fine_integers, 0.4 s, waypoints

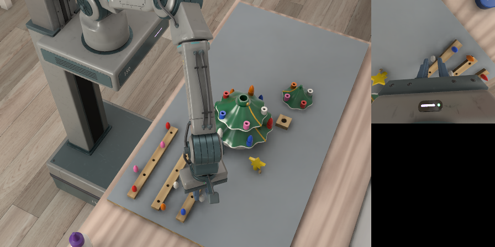R 570 -342 58, 0 0 -100, -71 -71 0, 22. Base. Camera 786 -860 1155, -27 52 -81, 89 46 0
56960,-34173,5817,-29033,11983,30,2249,0,0,0

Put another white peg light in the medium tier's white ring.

56952,-34141,3841,-29046,11941,34,2249,2,1,0
